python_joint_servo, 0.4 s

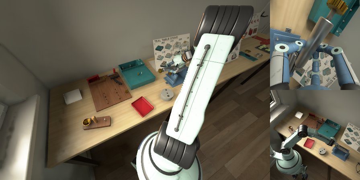R joints 71 32 98 55 50 -92, 317 -492 187, 59 0 -81, 78 -28 57, 18, tips 0 -33 146, 6 7 142, -7 6 142. Torso joints 313. Base. Camera 25 157 700, 46 -43 -78, -69 -73 0
arm.servo_j([1.236, 0.561, 1.707, 0.955, 0.867, -1.599])
arm.gripper.move(0.018)
arm.move_thumb(0.000, -0.033, 0.146)
arm.move_index(0.006, 0.007, 0.142)
arm.move_middle(-0.007, 0.006, 0.142)
torso.move(0.313)
base.move(0.000, 0.000, 0.000)

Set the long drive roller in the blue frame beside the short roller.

arm.servo_j([1.409, 0.711, 1.547, 1.149, 0.968, -1.882])
arm.gripper.move(0.003)
arm.move_thumb(0.000, 0.007, 0.123)
arm.move_index(-0.003, -0.019, 0.128)
arm.move_middle(0.003, -0.018, 0.129)
